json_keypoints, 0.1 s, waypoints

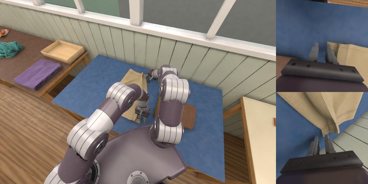R 593 -418 835, 65 7 -76, 61 55 57, 22. L 228 -172 831, -32 13 -94, 74 66 -16, 26. Base. Head -25 56. Camera 7 -33 1587, 51 -23 -83, -42 -91 0
{"right": {"points": [515.3, -426.8, 926.4, 580.1, -429.9, 823.3, 605.9, -406.7, 847.5]}, "left": {"points": [266.1, -188.1, 943.7, 244.5, -157.2, 827.5, 210.6, -187.4, 834.9]}, "base": [0.0, 0.0, 0.000], "head": [-0.435, 0.977]}

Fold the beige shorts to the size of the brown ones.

{"right": {"points": [513.8, -427.5, 927.3, 578.3, -431.2, 824.0, 604.1, -407.9, 847.9]}, "left": {"points": [265.8, -188.2, 943.0, 242.8, -157.9, 827.0, 208.9, -188.1, 834.9]}, "base": [-0.4, -0.2, 0.000], "head": [-0.429, 0.977]}
